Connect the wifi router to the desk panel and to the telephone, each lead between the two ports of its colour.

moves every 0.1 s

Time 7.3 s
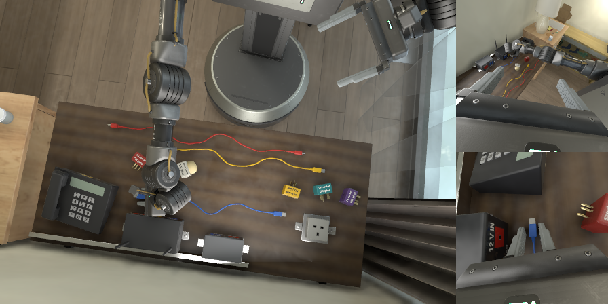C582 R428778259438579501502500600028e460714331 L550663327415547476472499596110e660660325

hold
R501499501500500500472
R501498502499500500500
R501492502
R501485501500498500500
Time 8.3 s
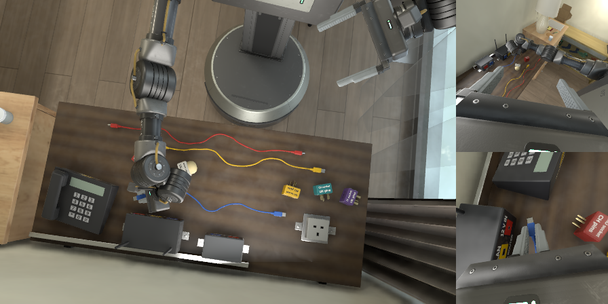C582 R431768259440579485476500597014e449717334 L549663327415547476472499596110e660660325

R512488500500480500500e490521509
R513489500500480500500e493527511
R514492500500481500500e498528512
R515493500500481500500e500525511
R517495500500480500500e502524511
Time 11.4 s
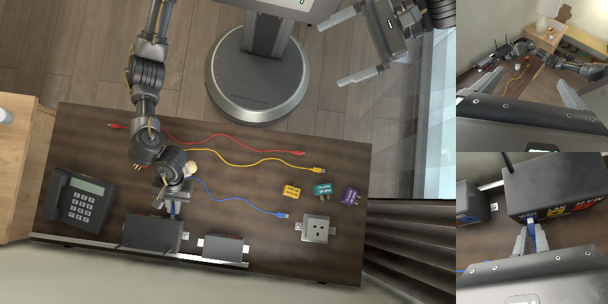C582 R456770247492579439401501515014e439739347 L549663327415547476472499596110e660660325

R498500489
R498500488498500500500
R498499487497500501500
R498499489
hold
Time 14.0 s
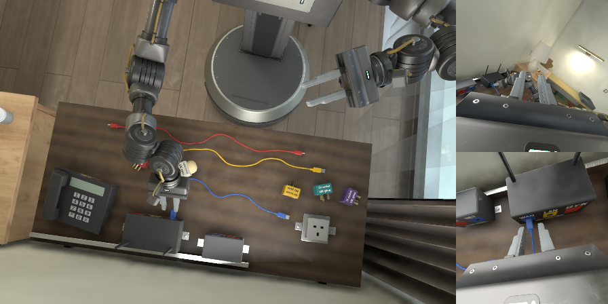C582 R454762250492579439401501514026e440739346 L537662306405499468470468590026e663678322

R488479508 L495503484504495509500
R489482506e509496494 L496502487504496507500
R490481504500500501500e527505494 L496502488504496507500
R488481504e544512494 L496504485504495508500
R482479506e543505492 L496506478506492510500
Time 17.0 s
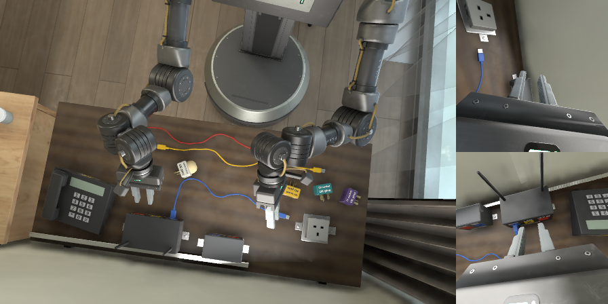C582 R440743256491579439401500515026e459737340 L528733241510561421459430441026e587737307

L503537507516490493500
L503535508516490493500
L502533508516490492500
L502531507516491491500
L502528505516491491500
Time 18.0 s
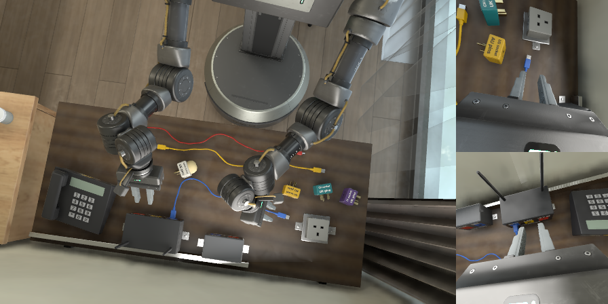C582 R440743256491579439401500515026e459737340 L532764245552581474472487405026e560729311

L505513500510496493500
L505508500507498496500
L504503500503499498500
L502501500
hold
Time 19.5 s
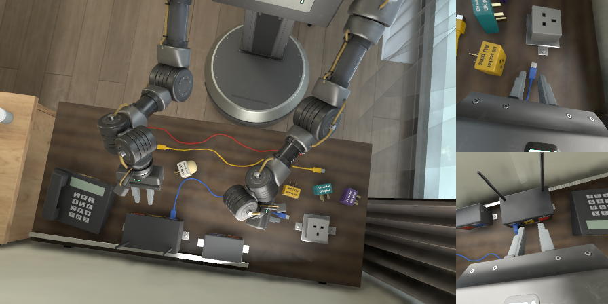C582 R440743256491579439401500515026e459737340 L539774244558579481469500405026e560729311

L507509498
L507510498
L505507498
hold
hold
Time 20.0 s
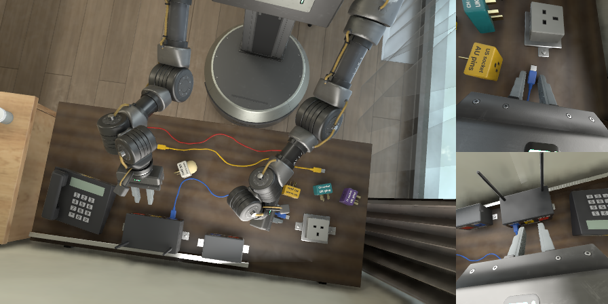C582 R440743256491579439401500515026e459737340 L542778243558579480468500405026e562731311

L500499501500500500474
hold
hold
L500500500
hold
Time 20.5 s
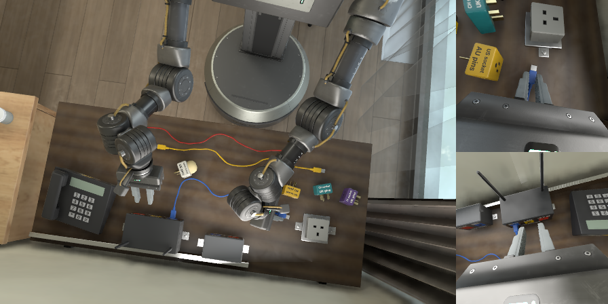C582 R440743256491579439401500515026e459737340 L542778243558579481468500405014e562731311

L500493499
L499484499500502500500
L498474498500507500500
L497468497499513500500
L495465495499516500500
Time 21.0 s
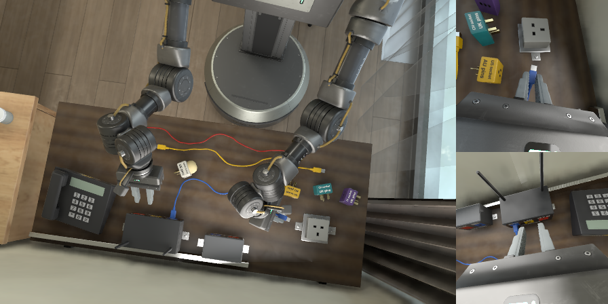C582 R440743256491579439401500515026e459737340 L540766242555579472456499410014e566732310

L492465495499517500500e512500496
L487466495499518500500e510496495
L483467497499519500500e508494494
L478468499500519500500e500494497
L474471502500519499500
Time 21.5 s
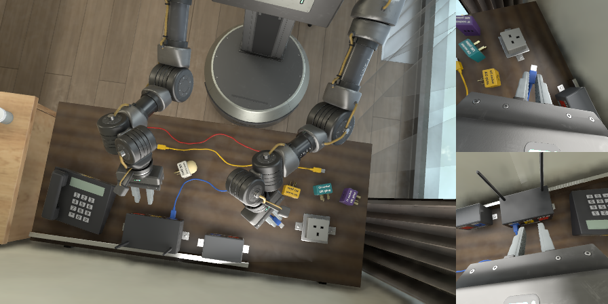C582 R440743256491579439401500515026e459737340 L532749240543579455429498429014e570730307

L469475502500519499500
L465481502500519500500
L462489503500519500500
L461497503499519500500
L461506502500519500500
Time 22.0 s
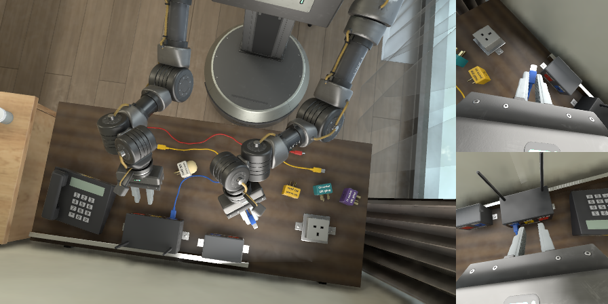C582 R440743256491579439401500515026e459737340 L515742242528578444411499454014e562728309

L462513502500519500500
L465519501500519500500
L468525501500519500500
L474529499500519500500
L477532497501520500500
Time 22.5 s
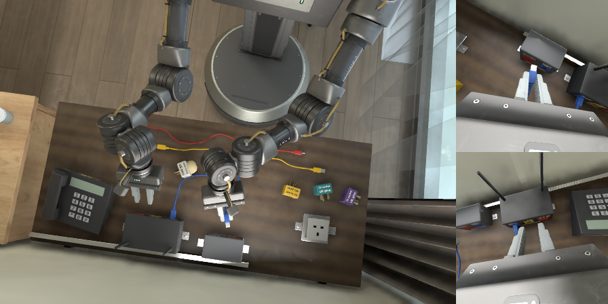C582 R440743256491579439401500515026e459737340 L496755242506578438400500490014e557733314

L482533495501519500500
L487533494501518500500
L492530494500514500500
L496523494500508500500
L499514496
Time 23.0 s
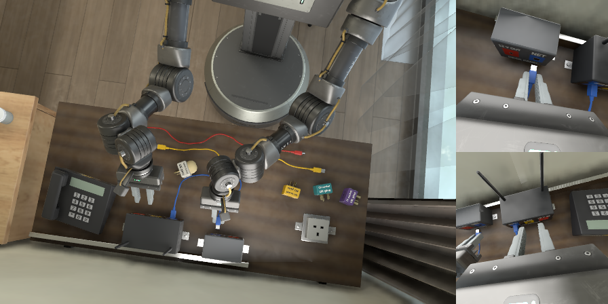C582 R440743256491579439401500515026e459737340 L491769240492579439401501514014e559737316

L500507498500501500500
hold
hold
hold
hold
L498499496
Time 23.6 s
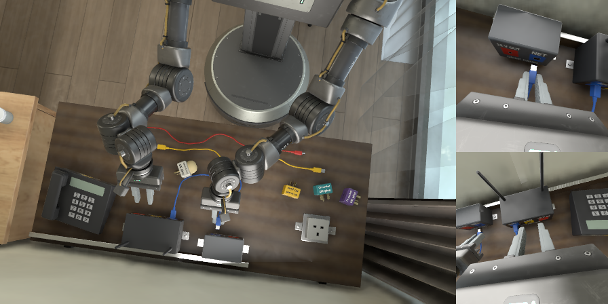C582 R440743256491579439401500515026e459737340 L491770239491579439401501515014e559737316

L497499492500500501500
L497499492
L498500493
L499499493
L499499491
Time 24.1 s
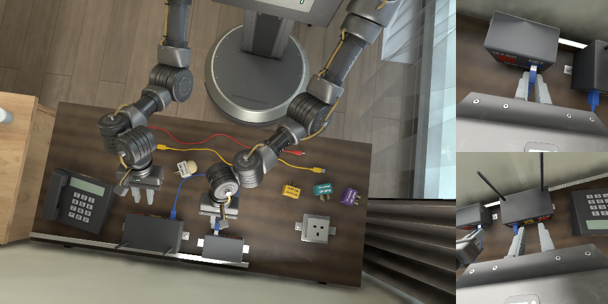C582 R440743256491579439401500515026e459737340 L490770235491579439401500515014e557733315

L499499490
L500500489499499500500
L499500488
L499500486497500501500
L499500487497500501500
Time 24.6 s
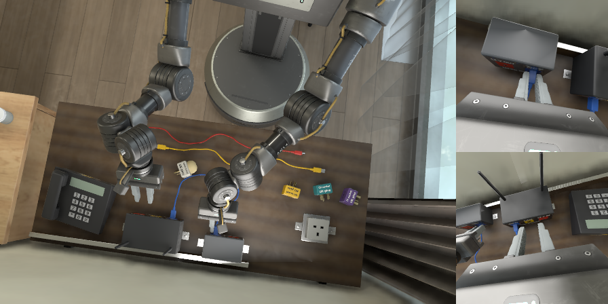C582 R440742256491578439401500515026e459737340 L489770232491579439401500515014e554729314

L500500490
L500500493
L501500496499499501500
L501500499
L501500501
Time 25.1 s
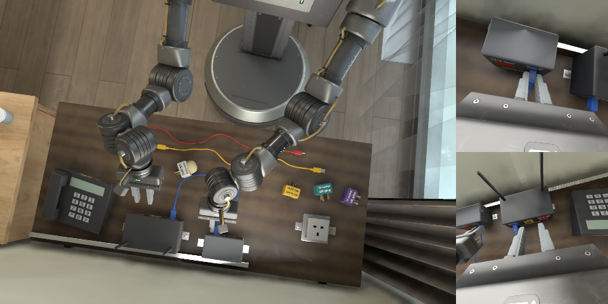C582 R440743256491579439401500515026e459737340 L489770232491579439401500514014e554730314

L501500501500500500500
hold
hold
L501500501500500500512
hold
hold
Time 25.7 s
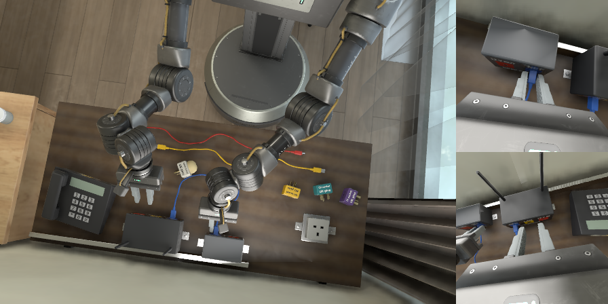C582 R440743256491579439401500515026e459737340 L489770233490579439401499515026e555731314

hold
R501500499500499500503 L501498501
R504502491498496500500 L505493504
R511505484496493500500 L512488508
R527510486495489500500e485511510 L526483509500498500500
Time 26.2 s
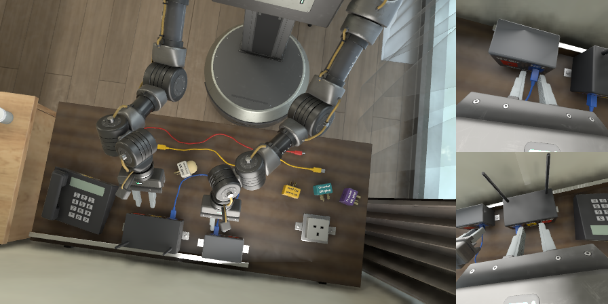C582 R442744252494577437400500510029e453737341 L491767234490579439401499515026e558733314

R546511492493485499500 L539482507500496499500
R560509499492482500500 L550482505499495500500
R561507505493481500500 L554484503499495500500
R560507510494480500500e525515507 L555486501499494500500
R560507513495480499500e527513506 L554487500499494499500
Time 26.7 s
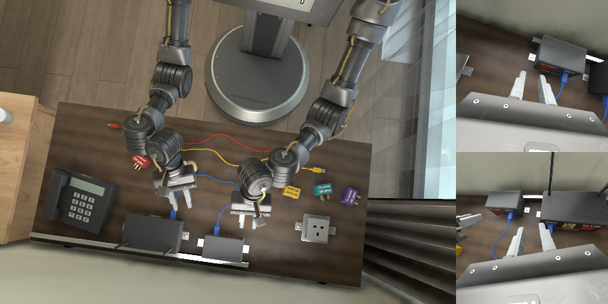C582 R469749252515569430402500479029e460746345 L516759236495578437400499507026e573745315

R560507514496480499500e521510505 L555488499499494499500
R561506515496480500500e500506504 L556489499499494499500
R559507517498481501500e489502502 L555490498500494500500
R558509519499481501500e489499500 L555490498500494500500
R558508519500480501500e493495497 L555490497499494500500
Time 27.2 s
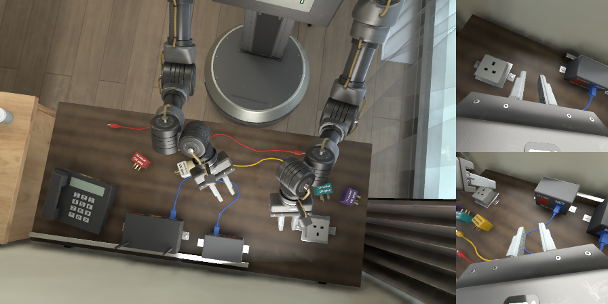C582 R501752259538566435415497447029e462749347 L544753235502577436400499497026e584752318

R558507519500480501500e494491494 L556492497499494499500
R558508520501481502500e495487491 L556491496499494499500e524506504
R556509521502482502500e498483488 L555492497499494500500
R556510521503482503500e502478485 L555491497499493500500
R555510520504483503500e507474483 L554492497499494499500
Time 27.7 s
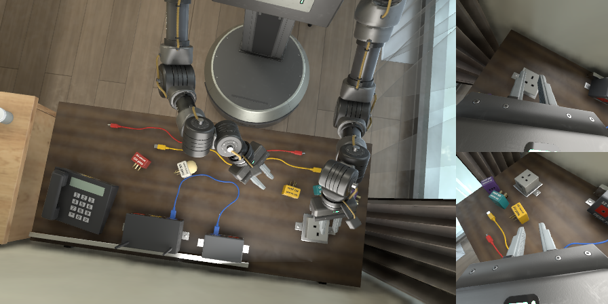C582 R531757269555569452438496422029e461742343 L573749233509576436401499486026e595756320

R556511520504483504500e513469481 L555492496499494499500
R555513519504483505500e521468482 L555493496499494500500
R552514518505485505500e528468484 L552493496499494500500
R547515515505487505500e534471488 L548494496499495499500
R535514509504490504500 L537496497499496499500
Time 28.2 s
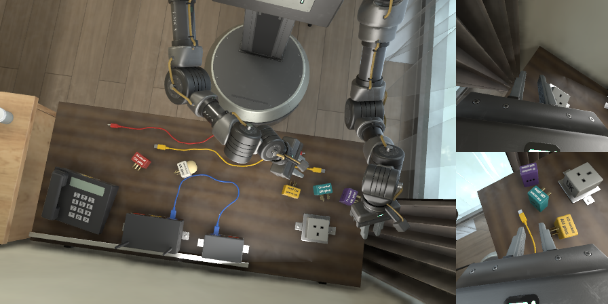C582 R559764279559577475462499407029e474726334 L600745230516575435403500476026e604755320

R522512504502493503500 L526497498499497500500
R511508502 L513498499
R503503500501499500500
R500500500
R500500500500500500500
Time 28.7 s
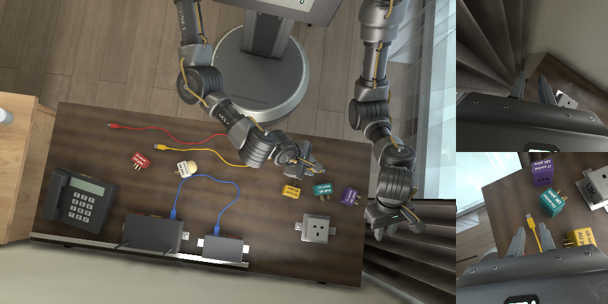C582 R566768280559579481468501405029e481723333 L607744229517574435403499474026e607755320

R500500500
hold
hold
hold
R504508500500498500500
R508516500500496500500
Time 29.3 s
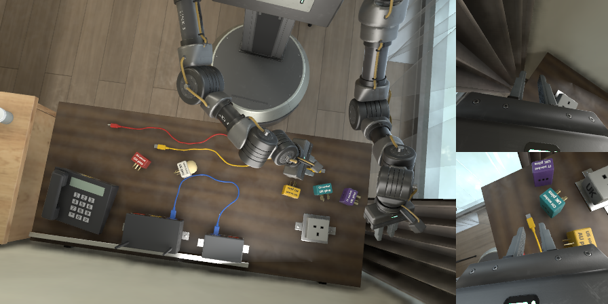C582 R566768280559579481469500405029e482723333 L607744229517574435404500474026e607755320

R511518499
R510515498
R509514498
R508512498499499500500
R505507499
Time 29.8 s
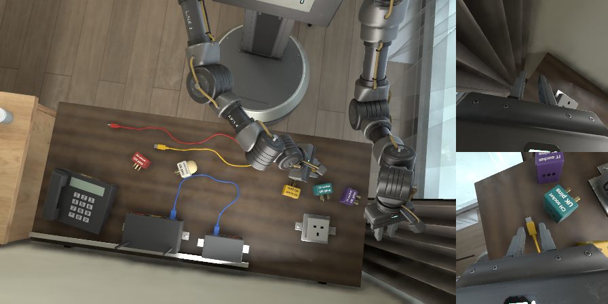C582 R571777279559579483472500404029e488723334 L607744229517574435404500474026e607755320

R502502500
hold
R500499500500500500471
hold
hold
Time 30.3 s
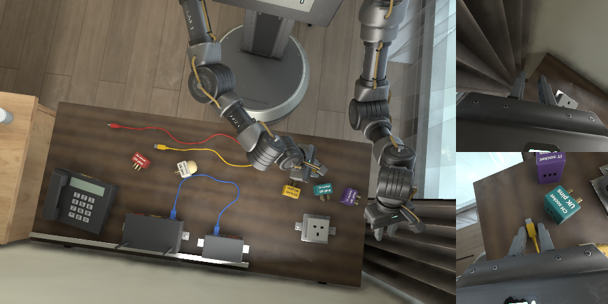C582 R572777278559579483473500404025e489723334 L607744229517574435404500474026e607755320

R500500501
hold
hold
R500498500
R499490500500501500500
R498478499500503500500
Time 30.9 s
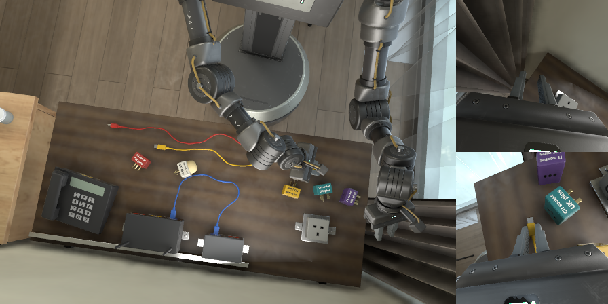C582 R572776279559579483472500404014e488723334 L607744229517574435404499474026e607755320

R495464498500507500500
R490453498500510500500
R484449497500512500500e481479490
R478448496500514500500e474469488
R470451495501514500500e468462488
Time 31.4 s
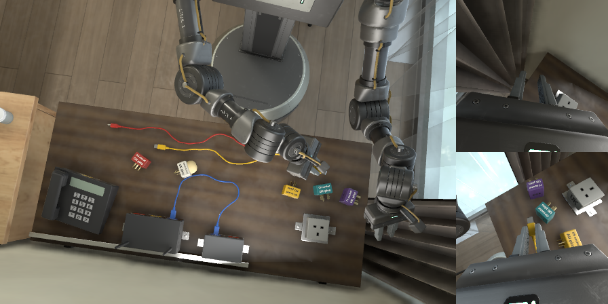C582 R565753277555579472455499411014e479714330 L607744229517574435404499474026e607755320

R464455494501514500500e465458490
R458460494501514500500e462456493
R455466494500514500500e460456497
R450471493500514500500e457458501 Le500499500
R447476492501514500500e458461505
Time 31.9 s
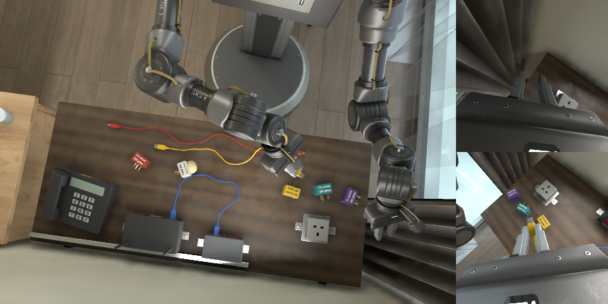C582 R543733274546579459434500425014e458692328 L607744229517574435403500474026e606756320

R446481492501513500500e460469508
R444487492500513500500e461477510
R443490491500514500500e461485512
R442493490500514500500e465489512
R442499491500514500500e466497513
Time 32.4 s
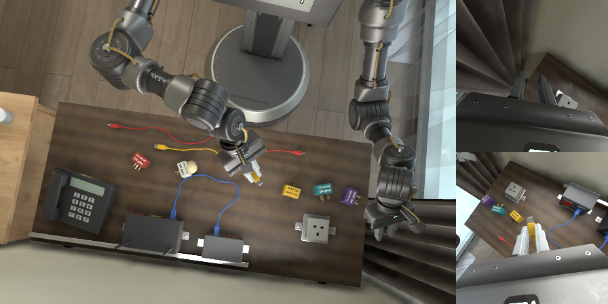C582 R514726270535579449417500444014e437681334 L607744229517574435404499474026e607755320

R442502490500514500500e468495514
R442506490500514500500e469494515
R443509490500514500500
R444514490500514501500
R445518489500514501500
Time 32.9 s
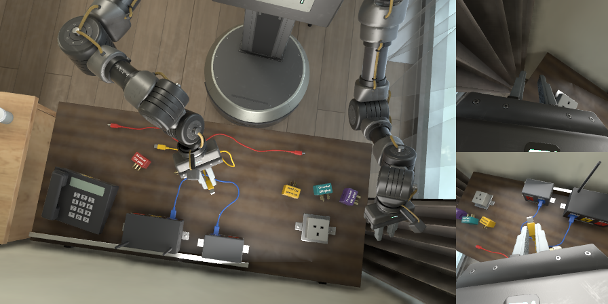C582 R483730266521579442406500466014e421681342 L607744230517574435404499474026e607755320

R447522489500514500500
R448525488500514500500
R451530488500514500500
R455534488500514500500
R460540488500514501500
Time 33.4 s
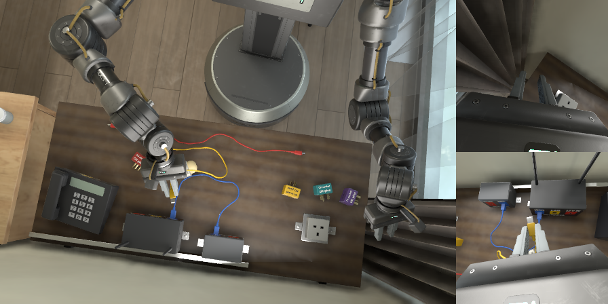C582 R459742260507579439401501489014e413690347 L607744230517574435404499474026e607755320

R465543487499514501500
R473546487499514500500
R481545489500512500500
R490536492500508500500
R496525494499504500500
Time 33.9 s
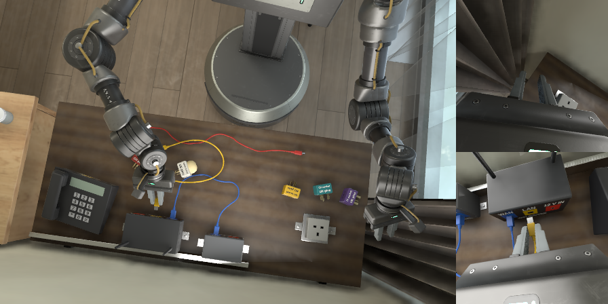C582 R444767254492579440401500513014e414703347 L607744229517574435404500474026e607755320

R500512497499502500500
R501505499
hold
R500500500
R500500500
hold
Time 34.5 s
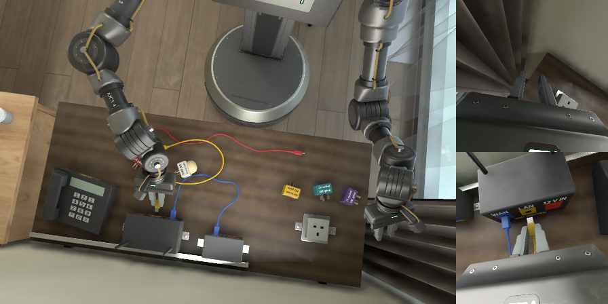C582 R444770253491579439401500515014e416705347 L607744229517574435404500474026e607755320

hold
R500500497
R500500494
R500499493
R499499493
R499499493
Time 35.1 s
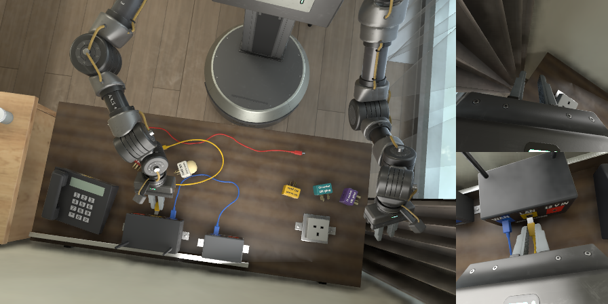C582 R443770250491579439401500515014e417705345 L607744229517574435404500474026e607755320

R499500491
R499500490
R499499490499500500500
R498499488498500500500
R498499485496500501500
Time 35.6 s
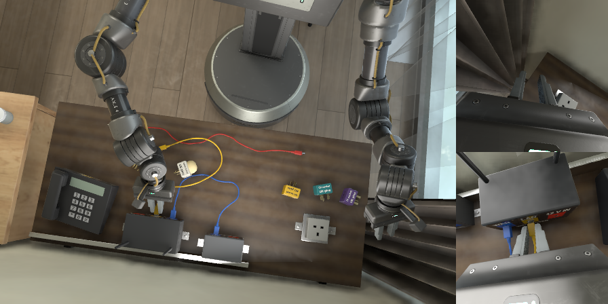C582 R443770248491579440401500514014e420704343 L607744230517574435403499474026e607755320

R498500487
R498500491497501500500
R499500494
R499501497498501500500
R500501499499500500500
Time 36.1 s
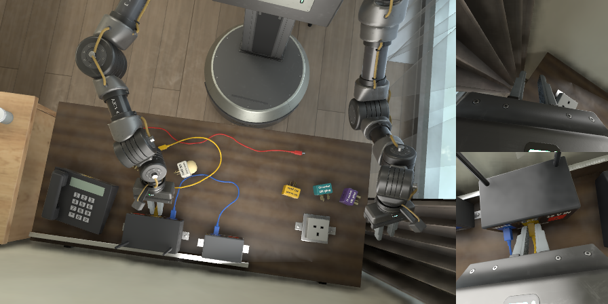C582 R443770247491579439401500515014e421704343 L607744230517574435404499474026e607755320

R500501501
R501501501
R501501501
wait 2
R501501501500500500512
hold
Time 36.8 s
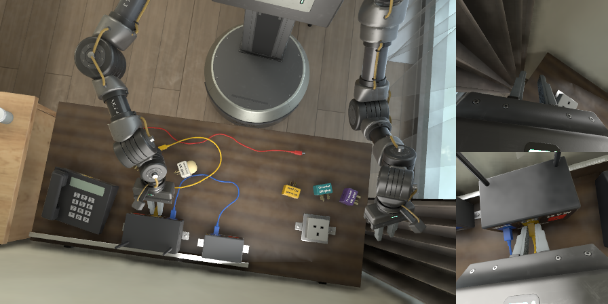C582 R443770247491579439401500515014e420704343 L607744229517574435404500474026e607755320

hold
hold
R501496504
R504488510
R512481518500497500500
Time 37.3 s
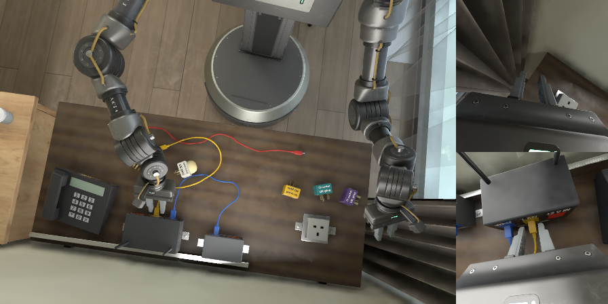C582 R443769248491579439401500515026e419704344 L607744229517574435404500474026e607755320

R523478524500491500500
R533479527500486500500
R539483526500482500500
R543488524500481500500
R545491523501480500500
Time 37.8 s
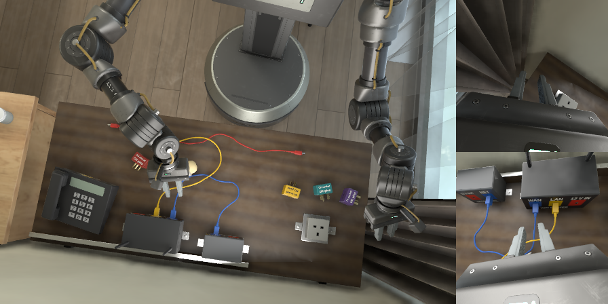C582 R458759260504579438400500494026e413700348 L607744230517574435404499474026e607755320

R546493522501479499500
R547494521500479499500
R546496520500480500500
R547498520500480500500
R548499520500479500500
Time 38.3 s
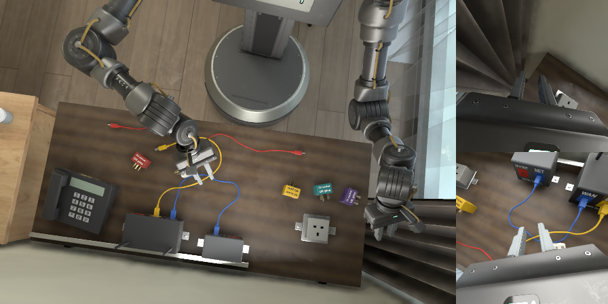C582 R485756272527579445411500455026e416700345 L607744230517574435404500474026e607755320

R548501520500479500500
R547501519501480499500
R547502519501480499500
R547503518500480500500
R548505518500480500500
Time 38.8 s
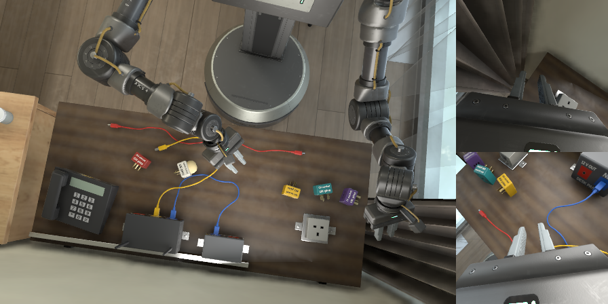C582 R510757281545579459433500426026e425701340 L607744229517574435404500474026e607755320

R548506517500480500500
R547506516500480500500
R546507516500480500500
R546509516500480500500
R544511515500480500500
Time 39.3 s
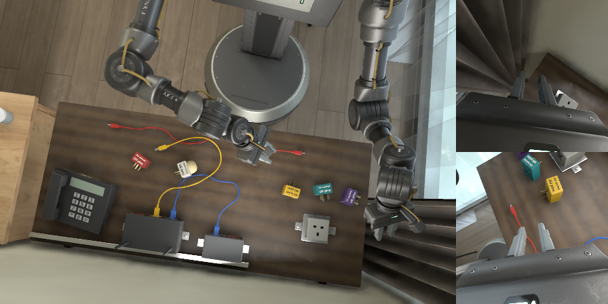C582 R535761289557579477463500407026e441703333 L607744229517574435404500474026e607755320

R543513513500481499500
R536513510500484499500
R524512506500489500500
R513509503500493500500
R505505502
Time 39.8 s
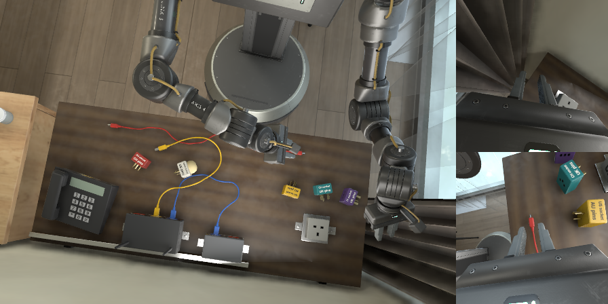C582 R550767293561579492487500401026e455705330 L607744229517574435404499474026e607755320

R501502501500499500500
hold
hold
R504508500500502500500
R508516501500505500500
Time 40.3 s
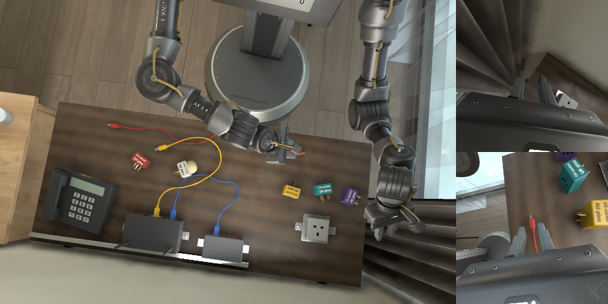C582 R552770294561579492487500401026e456706330 L607744230517574435404500474026e607755320

R509518501500505500500
R509515500
R509513499
R509511499
R505507499
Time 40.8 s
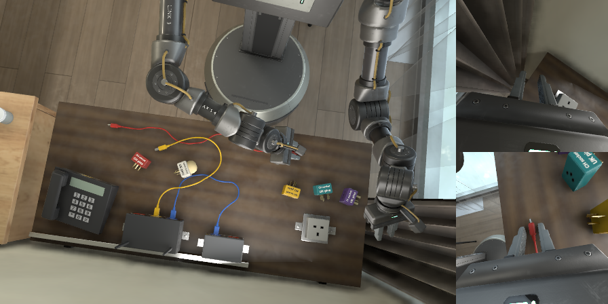C582 R557777293561579490484500401026e461712330 L607744229517574435404499474026e607755320

hold
hold
R500500500500500500474
R500500500
hold
hold
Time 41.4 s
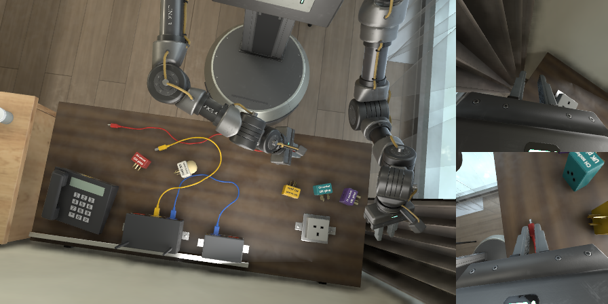C582 R557778293561579490484500401012e462712330 L607744229517574435404499474026e607755320

R500498500
R499491499500501500500
R497482497500503500500
R493477493500509500500
R489476489500515500500
